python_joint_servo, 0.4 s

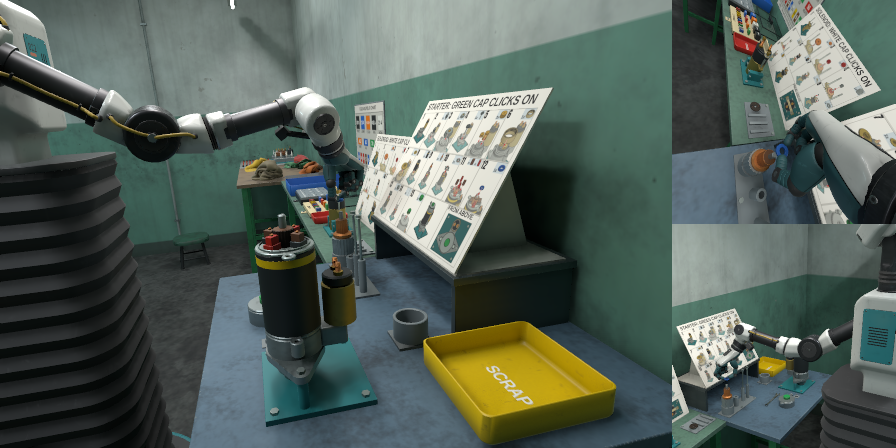R joints 50 -12 51 18 -75 -45, 645 -32 165, 0 0 -100, 61 79 0, 7, tips 18 31 107, 18 62 107, 6 45 65, -10 42 58, -21 41 53. Torso joints 446. Base. Camera 460 -960 361, 17 95 -25, 98 -20 -7
arm.servo_j([0.876, -0.212, 0.895, 0.309, -1.312, -0.789])
arm.gripper.move(0.007)
arm.move_thumb(0.018, 0.031, 0.107)
arm.move_index(0.018, 0.062, 0.107)
arm.move_middle(0.006, 0.045, 0.065)
arm.move_ring(-0.010, 0.042, 0.058)
arm.move_little(-0.021, 0.041, 0.053)
torso.move(0.446)
base.move(0.000, 0.000, 0.000)

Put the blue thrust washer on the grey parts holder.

arm.servo_j([0.880, -0.210, 0.878, 0.312, -1.299, -0.794])
arm.gripper.move(0.000)
arm.move_thumb(0.017, 0.034, 0.105)
arm.move_index(0.019, 0.058, 0.106)
arm.move_ring(-0.010, 0.043, 0.057)
